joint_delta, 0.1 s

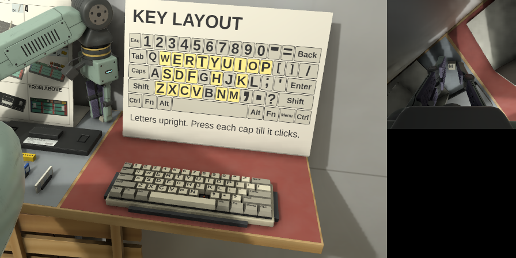R joints -26 106 72 80 78 108 171, 763 -154 24, 5 -1 -100, -76 -65 -3, 24. Torso joints 618. Camera -89 -306 474, 86 -7 -50, -6 -100 4

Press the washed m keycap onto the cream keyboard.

R500500500500500500499500
